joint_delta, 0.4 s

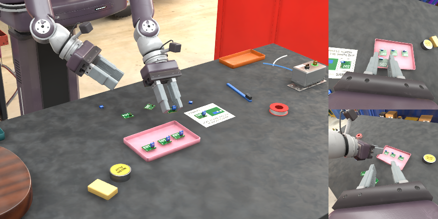R joints 15 18 60 69 102 44 40, 586 -179 1004, 67 52 -53, 60 -80 -1, 44. L joints -25 65 11 59 91 -8 103, 690 -70 932, 69 -16 -70, -16 -98 7, 29. Torso joints 762. Camera 1608 -882 1585, -67 57 -48, 64 77 2

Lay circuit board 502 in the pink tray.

R499499501500501499499500 L462619480372517397514471
